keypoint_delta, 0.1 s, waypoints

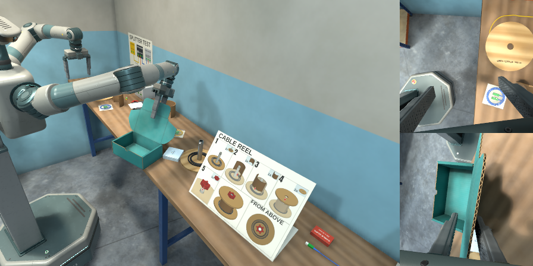R -187 568 1103, -25 89 -39, 48 46 75, 35. L -761 518 1531, -13 98 11, 63 0 77, 128. Base. Camera 755, 4 51 86, 100 -8 0

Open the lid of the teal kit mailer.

R501501503514516529481484477 L501500500500500500500500501 B500500500
